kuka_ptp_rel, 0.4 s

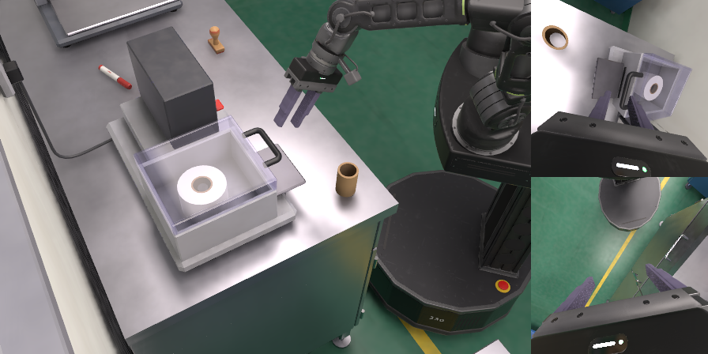R joints -85 14 -81 105 -6 74 6, 433 -198 218, 0 0 -100, 0 100 0, 110. L joints 30 -4 28 112 -47 53 -28, 502 375 223, 36 35 -86, 62 61 50, 38. Torso joints 535. Camera 283 1223 1133, 19 -59 -79, -96 -28 -2

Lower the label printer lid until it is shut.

R: PTP_REL {A1 0.17, A2 0.08, A3 0.11, A4 -0.04, A5 0.08, A6 -0.01, A7 -0.08}
L: PTP_REL {A1 -2.05, A2 -5.51, A3 1.22, A4 3.12, A5 3.49, A6 2.70, A7 0.12}
